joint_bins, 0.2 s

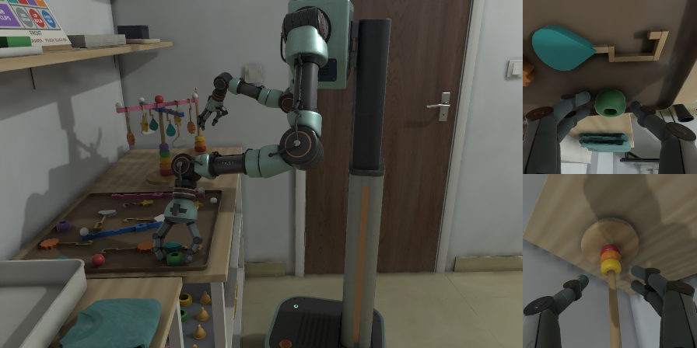R joints 20 19 88 7 -81 -66, 617 -401 988, 44 -20 -87, 43 90 1, 59, tips 0 -39 146, 12 37 147, -12 38 146. L joints -10 30 93 -1 -84 5, 362 519 846, 1 50 -87, -100 1 -1, 56, tips 0 37 145, 12 -35 146, -12 -36 147. Torso joints 846. Base. Camera -94 1367 1390, 24 -91 -33, -97 -24 -2

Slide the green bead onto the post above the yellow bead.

128 128 128 128 128 128 122 128 128 128 128 128 128 128 128 128 128 128 128 128 128 128 76 128 118 128 128 138 127 128 138 128 128 128 128 128
